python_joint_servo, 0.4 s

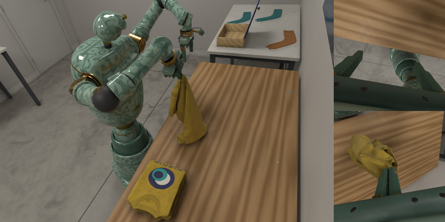R joints 121 30 -84 101 -95 91 -129, 462 -23 381, 12 42 -90, 3 90 43, 3. L joints -10 122 31 124 148 -96 74, 374 313 299, 0 0 -100, 0 -100 0, 110. Torso joints 306. Base. Camera 823 -807 947, -38 64 -66, 91 40 -13
right.servo_j([2.105, 0.520, -1.469, 1.758, -1.652, 1.591, -2.257])
right.gripper.move(0.003)
left.servo_j([-0.183, 2.127, 0.533, 2.170, 2.590, -1.670, 1.298])
left.gripper.move(0.110)
torso.move(0.306)
base.move(0.000, 0.000, 0.000)

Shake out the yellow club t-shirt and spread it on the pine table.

right.servo_j([2.177, 0.504, -1.386, 1.574, -1.573, 1.650, -2.410])
right.gripper.move(0.004)
